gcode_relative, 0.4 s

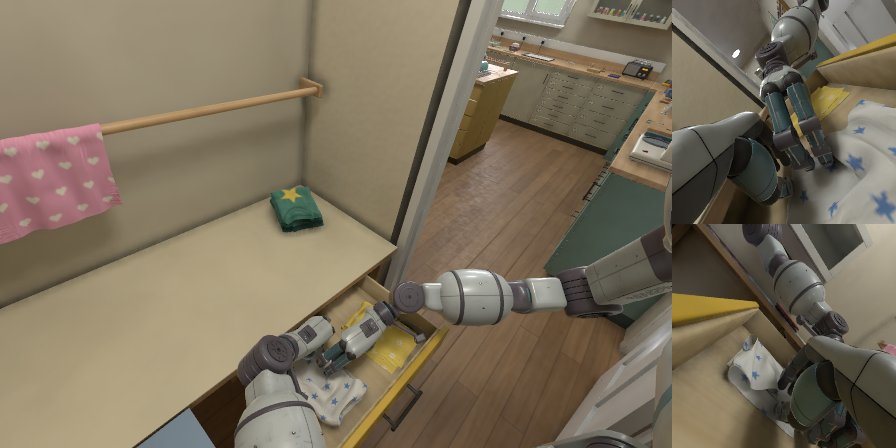R 455 19 729, 33 39 -86, 5 90 43, 19, tips 21 39 153, 30 78 155, 6 79 154. L 526 7 729, 22 -36 -91, 4 93 -36, 20, tips 21 -38 153, 30 -78 154, 5 -79 154. Base. Camera 226 414 1526, 46 -64 -61, -75 -65 12

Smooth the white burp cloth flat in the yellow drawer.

T1 G91 G1 X0.0 Y0.0 Z0.0 A0.0 B0.0 C0.0 S24.6
T1 M100 (thumb) 1.0 -0.4 0.8
T2 G91 G1 X-2.0 Y-12.9 Z0.0 A0.0 B0.0 C0.0 S22.4
T2 M100 (thumb) 1.1 0.3 0.3
